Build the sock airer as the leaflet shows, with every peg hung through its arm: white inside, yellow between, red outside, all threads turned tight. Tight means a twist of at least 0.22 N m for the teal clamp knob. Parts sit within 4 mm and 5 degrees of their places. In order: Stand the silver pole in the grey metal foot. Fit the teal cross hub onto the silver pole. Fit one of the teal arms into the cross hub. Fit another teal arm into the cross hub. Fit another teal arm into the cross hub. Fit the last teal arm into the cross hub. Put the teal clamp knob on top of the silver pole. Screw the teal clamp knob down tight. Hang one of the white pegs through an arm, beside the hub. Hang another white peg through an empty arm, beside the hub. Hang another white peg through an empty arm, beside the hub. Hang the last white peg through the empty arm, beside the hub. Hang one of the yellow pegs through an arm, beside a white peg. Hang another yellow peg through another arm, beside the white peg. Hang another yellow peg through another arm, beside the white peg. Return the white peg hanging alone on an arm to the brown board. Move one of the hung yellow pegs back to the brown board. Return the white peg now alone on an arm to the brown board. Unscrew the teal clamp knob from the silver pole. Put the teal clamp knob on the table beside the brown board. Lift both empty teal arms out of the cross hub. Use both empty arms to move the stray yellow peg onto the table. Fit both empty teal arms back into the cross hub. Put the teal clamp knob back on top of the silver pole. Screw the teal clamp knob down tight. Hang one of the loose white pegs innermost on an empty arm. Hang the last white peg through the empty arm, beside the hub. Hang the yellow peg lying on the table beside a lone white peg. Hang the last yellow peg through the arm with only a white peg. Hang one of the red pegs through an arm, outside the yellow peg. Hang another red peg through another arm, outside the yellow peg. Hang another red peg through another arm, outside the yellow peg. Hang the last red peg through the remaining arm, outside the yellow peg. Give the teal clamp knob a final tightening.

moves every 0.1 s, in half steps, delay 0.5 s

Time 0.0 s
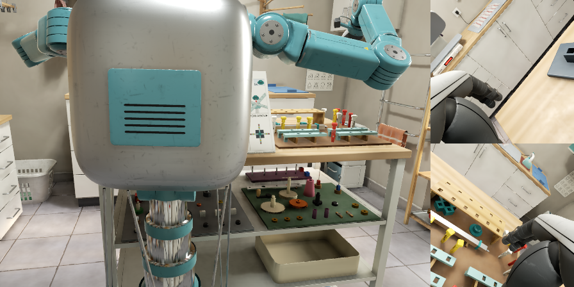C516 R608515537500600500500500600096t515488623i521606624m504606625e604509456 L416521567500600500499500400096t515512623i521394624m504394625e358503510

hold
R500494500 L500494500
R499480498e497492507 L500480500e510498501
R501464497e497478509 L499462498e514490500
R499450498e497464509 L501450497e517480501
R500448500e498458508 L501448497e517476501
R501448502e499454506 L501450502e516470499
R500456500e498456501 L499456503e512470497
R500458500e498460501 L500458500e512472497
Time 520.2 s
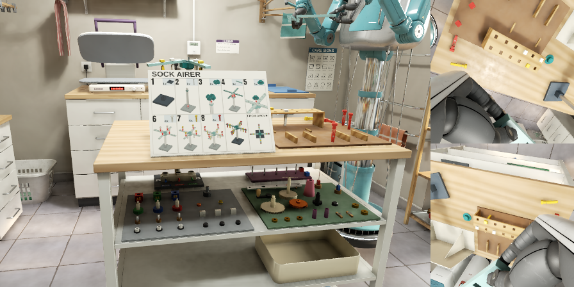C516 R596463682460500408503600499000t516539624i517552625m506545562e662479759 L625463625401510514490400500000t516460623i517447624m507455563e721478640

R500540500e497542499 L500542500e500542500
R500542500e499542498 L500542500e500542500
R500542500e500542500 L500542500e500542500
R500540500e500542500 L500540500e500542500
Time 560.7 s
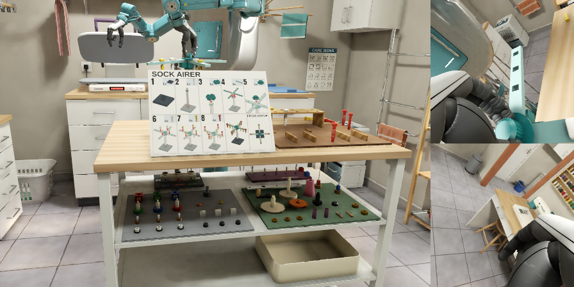C516 R362496713497600496441495420027t515518624i515576625m506544575e396476800 L470506614499600501444500417024t515476624i524439624m508436625e520449614

Lt500501500i500499500m500499500
Lt500501500i500499500m501499500
Lt500502500i499498500m501498500
Lt500502500i499498500m500498500
Lt500505500i500494500m500493500
Lt500502500i500493500m499493500
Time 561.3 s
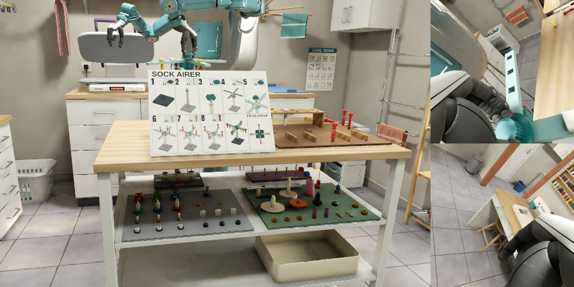C516 R362496713497600496441495420027t515518624i515576625m506544575e396476800 L470506614500600501438501421024t515477624i524438624m507436625e518449615

Lt500499500i500492500m499493500
Li500496501
Li500499501m499500500
Lm500502500
Li500501500
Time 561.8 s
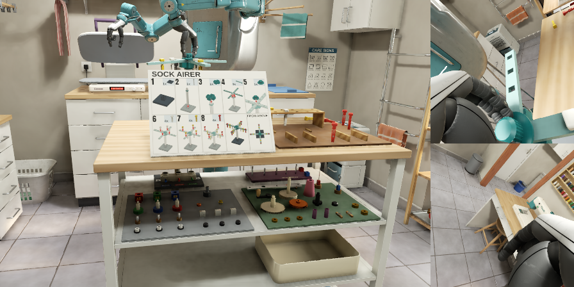C516 R362496713497600496441495420027t515518624i515576625m506544575e396476800 L470506614500600501438500421032t515480624i523434625m508432625e517448615

hold
Lm500501500
hold
L501500502500492500500t500505500i500494500m500495500
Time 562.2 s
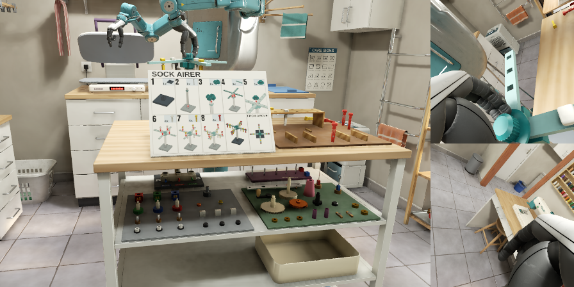C516 R362496713497600496441495420027t515518624i515576625m506544575e396476800 L470506614500600500438500421037t515479624i524427626m506426625e517448615

L502502506500476500500t500506500
L501504509500458500500t500505500e528498488
L501502504500440500500m500497500
L500502500500422500500
L500502500500406500500m499498500
L500502500500398500500e596498481
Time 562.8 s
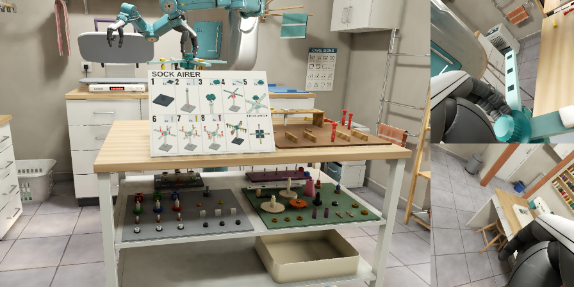C516 R362496713497600496441495420027t515518624i515576625m506544575e396476800 L470506614500600500440500420038t515480624i524427626m507427625e518448615

L502502499500396500500m499499501
L502500499498394501500
L499500498499394503500e601488500
L499502498499396503500
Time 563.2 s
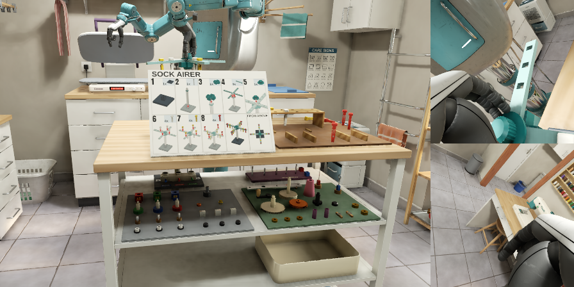C516 R362496713497600496441495420027t515518624i515576625m506544575e396476799 L470506615500600500477500403047t515484624i524422626m507422625e526449612

L499502498501398502500m500501500e570470508
L500502500500404500500e553456510
L500502500500416500500
L501502502501426502500
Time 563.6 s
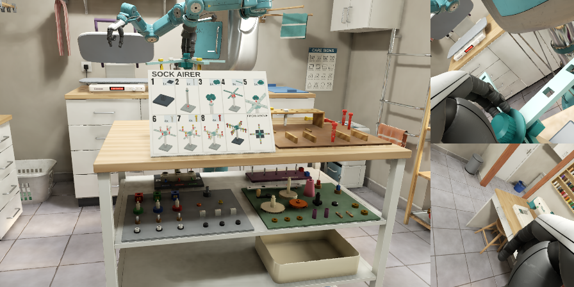C516 R362496713497600496441495420027t515518624i515576625m506544575e396476799 L470506615501600499550499413049t515485624i524421626m506421625e546448609

L501504502501426502500e516516502
Re498500501 L500502500500420500500e506544498
L499502496500414500500e491552497
L499502496500406500500m500499500
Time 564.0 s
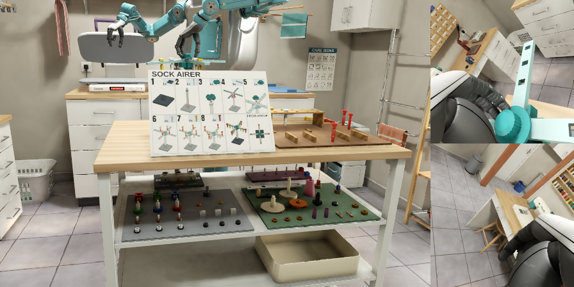C516 R362496713497600496441495420027t515518624i515576625m506544575e396476800 L470506615501600500595499469048t515485624i524422625m506421626e561442610

L498502497500400500500t500497500i500503500m500503500
L499500498499404498500t500495500i500505500m500505500e421508490
L499500498499416498500i500505500
L502500499499436498500t500496500i500499500m500505500
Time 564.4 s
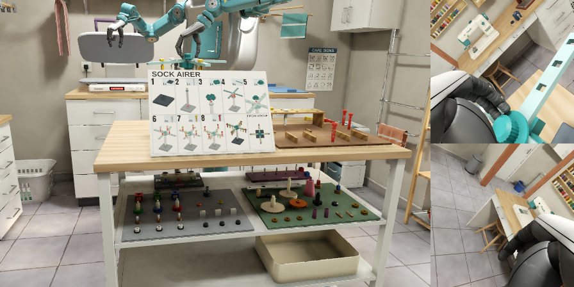C516 R362496713497600496441495420027t515518624i515576625m506544575e396476800 L470506616500600500597500523047t515485624i524422626m506422625e565443611

L502500499499454498500t500496500m500505500
L500502500499474498500t500496500i500497500m500505500
Lt500496500m500505500
Lt500499500i500502500m500501500
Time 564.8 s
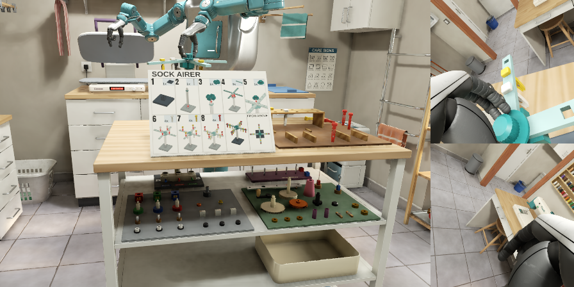C516 R362496713497600496441495420027t515518624i515576625m506544575e396476800 L470506615499600501561500579043t515483624i524424626m506424625e554448609

L502502499500504500500t501494499i500504500m500502499
L502502499500518500500t501488497i500507499m500504498
L500500500500534500500t501487497m500506498
L500500500500552500500t500487497i499506499m500508498e549490501
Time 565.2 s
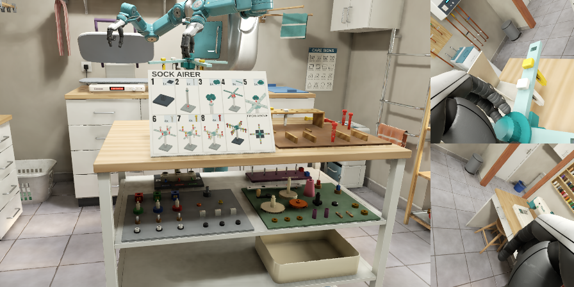C516 R362496713497600496441495420027t515518624i515576625m506544575e396476800 L470506615500600500530500595037t515479624i524424626m506430625e545450609

L500500500500568500500t499490498i500503500
L502502499502586499500t498489498
L502502499502598499500t498488497m500509497
L503502501500596500500t498486497i500503499m500509497e554480509
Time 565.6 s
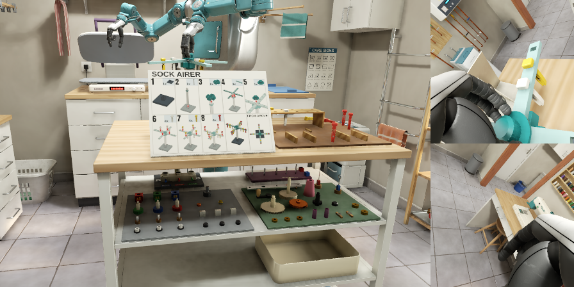C516 R362496713497600496441495420027t515518624i515576625m506544575e396476800 L470506615500600500534500594034t516477624i524427625m506430625e546450609

L502502499501588502500
L501502497500582500500
L499502498500580500500t500486497m500508498
L499502498500578500500e482498495
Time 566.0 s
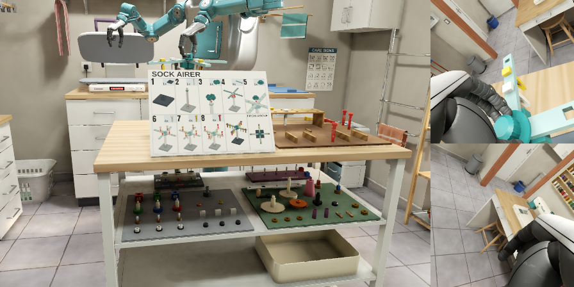C516 R362496713497600496441495420027t515518624i515576625m506544575e396476800 L470506615501600500573499568031t517477624i524431625m506430625e558448610

L499502498503582501500
L499500498502586499500
L498502501500594500500e441520491
L498502501500600500500
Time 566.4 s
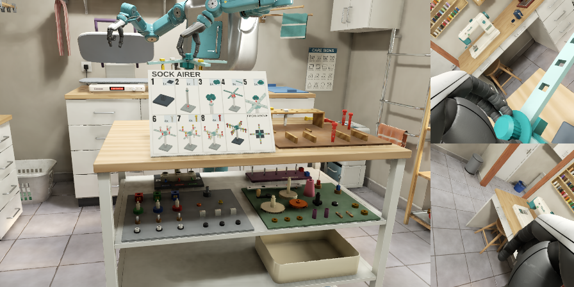C516 R362496713497600496441495420027t515518624i515576625m506544575e396476800 L470506615501600500600499509031t516477624i524432624m507430625e565445611

L498500501500604500500
L498500501501604497500e398508503
L500500500499598498500
L501500502499588498500t500488497i499503500m499508498
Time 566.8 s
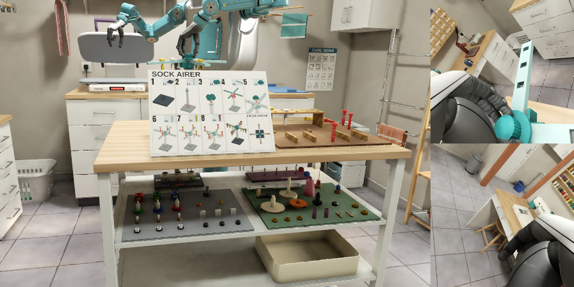C516 R362496713497600496441495420027t515518624i515576625m506544575e396476800 L470506615500600500588500452030t516477624i524432624m507431625e560447610

L501500502499574498500
L500500500499556498500e446494512
L500500500499534498500
L500500500499516498500
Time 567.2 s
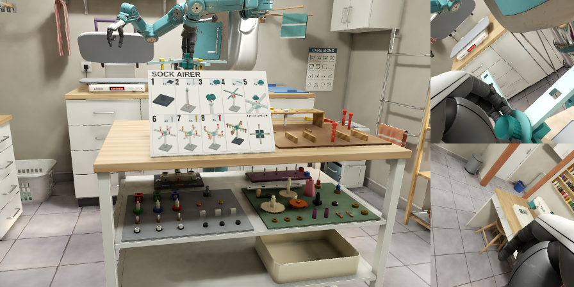C516 R362496713497600496441495420027t515518624i515576625m506544575e396476800 L470506615499600500534500406027t516474624i524432624m507432625e542450609

hold
hold
L500500500500514500500t499485496i500505499m500509497
L500500500500530500500t500476492i499510497m500514495
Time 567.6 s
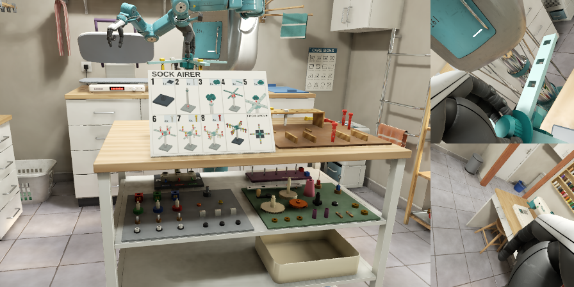C516 R362496713497600496441495420027t515518624i515576625m506544575e396476800 L470506615499600501481500402027t517474624i523432625m506432625e528450612

L500500500499540498500t500472490i499512496m500515494
L500500500497544499500t500472490m500516494
L500500500498546501500e472488509
L500500500500546500500e473476511
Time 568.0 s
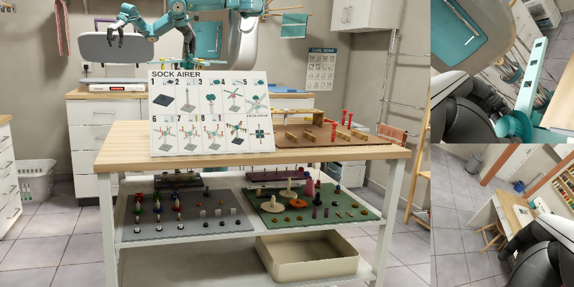C516 R362496713497600496441495420027t515518624i515576625m506544575e396476800 L470506615500600500474500404027t517474624i523432625m506432625e526450612

L500500500500544500500
L498500501499544498500
L500500500499544498500e476478511
L500500500500544500500
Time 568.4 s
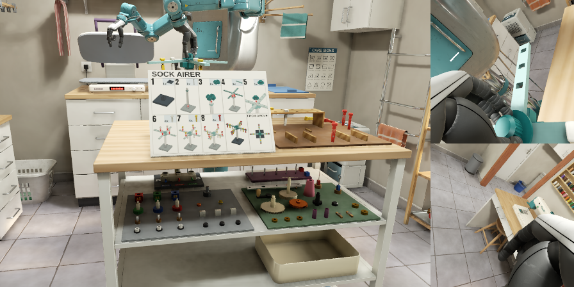C516 R362496713497600496441495420027t515518624i515576625m506544575e396476800 L470506615500600500450500414025t517473624i524433624m506433625e521450614

L500500500498544501500
L500500500498544501500e493486504
L499500498500544500500
Re500500500 L499500498500544500500e488472508
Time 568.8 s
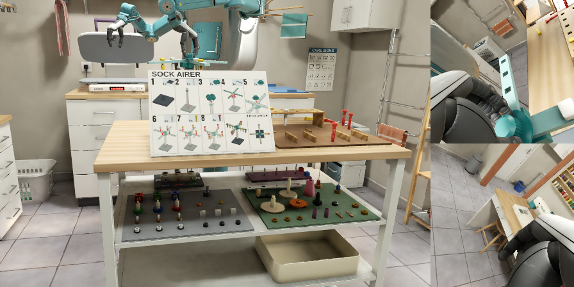C516 R362496713497600496441495420027t515518624i515576625m506544575e396476800 L470506615500600500424500435025t517473624i524433624m506433625e515447616

L500500500500542500500
L500500500500536500500
L500500500500522500500
hold
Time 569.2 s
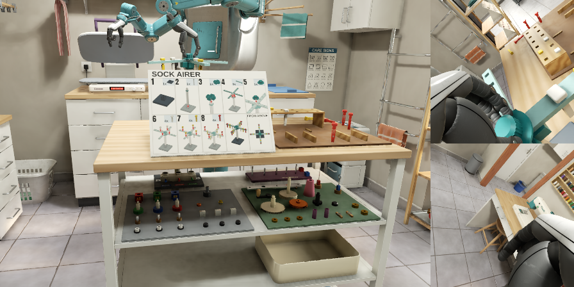C516 R362496713497600496441495420027t515518624i515576625m506544575e396476800 L470506615500600500408500462025t516473624i524433624m506433625e513443617

hold
Lt499479493i499509498m500512496
Lt500493499i500503500m500504499
Lt500501500i500499500m500499500
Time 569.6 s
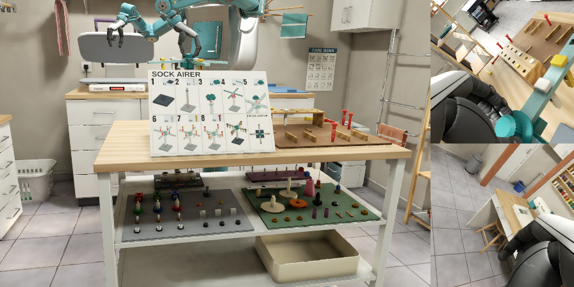C516 R362496713497600496441495420027t515518624i515576625m506544575e396476800 L470506615500600501400500491025t516473624i524433624m506433625e511439618

Lt500501500i500499500m500499500
Lt500501500i500498500m500498500
Lt500502500i500498500m500498500
Lt500503500i500497500m500497500
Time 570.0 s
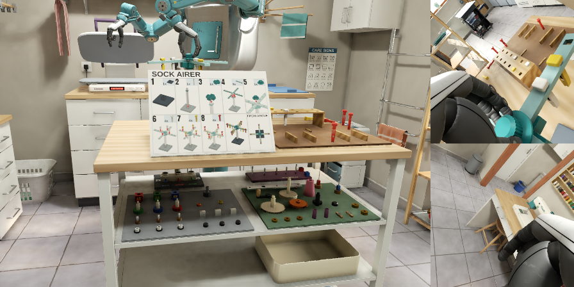C516 R362496713497600496441495420027t515518624i515576625m506544575e396476800 L470506615500600501400500495025t516473624i524433625m506433625e511439618

Lm500497500
Li500500499m500497500
Li500502500
hold
hold
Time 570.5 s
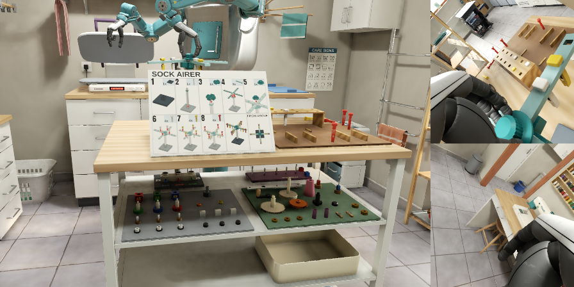C516 R362496713497600496441495420027t515518624i515576625m506544575e396476800 L470506615500600501400500494031t516476624i524430625m506430625e511439618

L500500500500486500500t499507500i500494500m500494500
L500500500500468500500i500493500m500492500
Re500500500 L500500500500446500500i500493500m500495500e502506499
L500500500500430500500
L500500500500414500500
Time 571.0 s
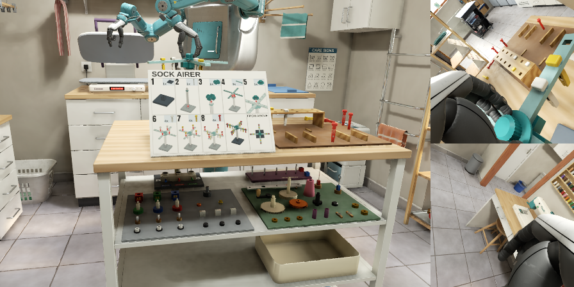C516 R362496713497600496441495420027t515518624i515576625m506544575e396476800 L470506615500600501400500494034t516478624i524430625m506427625e511439618

Re499500498 L502502499500402500500e532514483
L501500497500398500500
L502500499500396500500
Re500500500 L500500500500396500500e574500474
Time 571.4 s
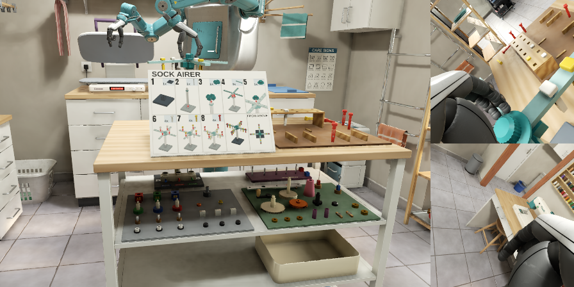C516 R362496713497600496441495420027t515518624i515576625m506544575e396476800 L470506615500600500406500466047t515484624i524423625m506421625e511440618

L500500500500396500500
L500498500500396500500e594488478
L503500501501396502500
L503500501501398502500e599482494
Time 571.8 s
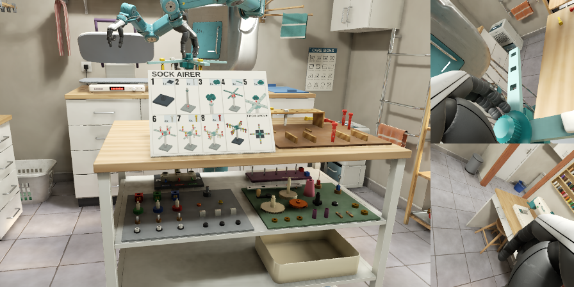C516 R362496713497600496441495420027t515518624i515576625m506544575e396476800 L470506615500600500450500413048t515485624i524423625m506421625e518442615

L500500500501398502500
L500500500498396501500
L500500500498398501500t500496500i500502501m501503500e565452512
L501500502499412503500t500494500i500504501m501500500e542450513
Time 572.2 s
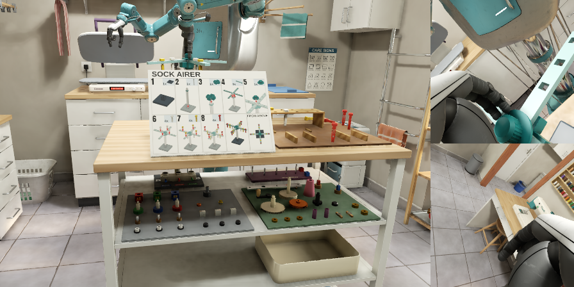C516 R362496713497600496441495420027t515518624i515576625m506544575e396476800 L470506615501600500524499403048t515485624i524422625m506421625e534442610

L499498503499426503500i500505500
L499500503500440500500t500496500i500506500e505454511
L499498503500454500500t500496500i499506500
L500500500501470502500t500496500i499505500e498488504
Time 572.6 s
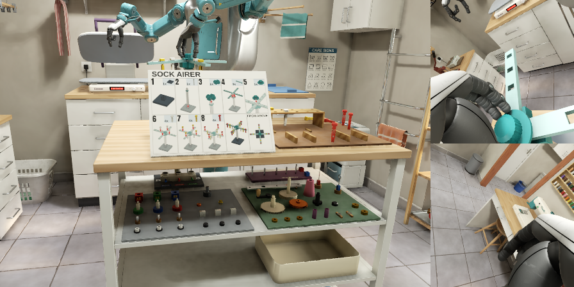C516 R362496713497600496441495420027t515518624i515576625m506544575e396477799 L470506614501600500584499446048t515485624i524422625m506421625e553437610

L500500500t500496500i499501500
Lt500498499i500503499m500502499e508516497
Lt501493498i499506498m499504499
L500500500500512500500t501488497i499509498m499506499e507522496
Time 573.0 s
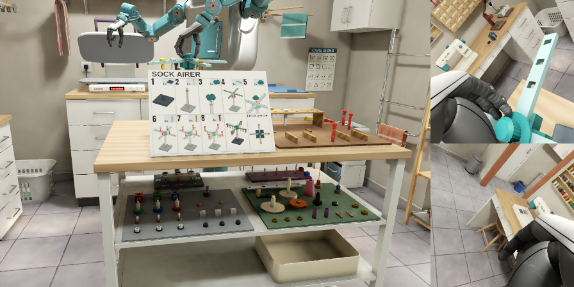C516 R362496713497600496441495420027t515518624i515576625m506544575e396476800 L470506615500600499600500493039t515479624i524428626m507421625e558426612

L500500500500526500500e514536493
L502500499500544500500e508556490
L502500499499562498500
L502500499499576498500
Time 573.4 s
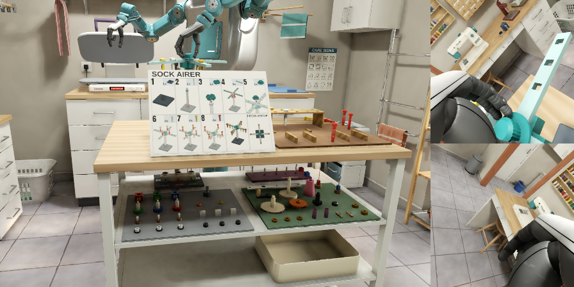C516 R362496713497600496441495420027t515518624i515576625m506544575e396476800 L470506615500600500600500502038t515478624i524429626m507422625e559426613

L499500498500588500500
L497502499500594500500t501489498i499510498m500502500
L498502501500594500500
L498500501500594500500i499511498m500502500e415514499
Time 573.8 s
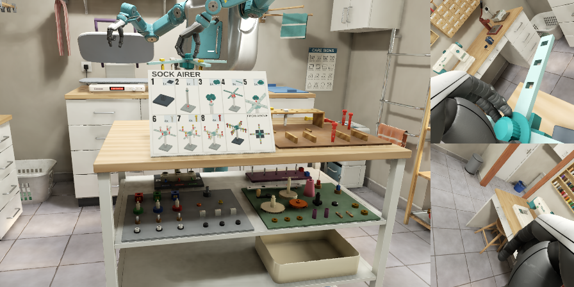C516 R362496713497600496441495420027t515518624i515576625m506544575e396476800 L470506615500600500598500479035t515477624i524428626m506427624e561433611

L500500500499594498500t501489498i499512498m500502500
L497500499497590499500
L498500501497584499500
L499500498497570499500e434498513
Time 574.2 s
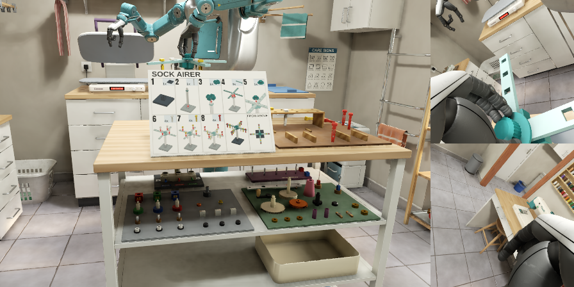C516 R362496713497600496441495420027t515518624i515576625m506544575e396476800 L470506615500600500567500426031t515475624i524428626m506428624e554443609

L501500497497552499500
L501500497496532498500e470488508
L499500498497514499500t501488497i498513497
L500500500497504499500
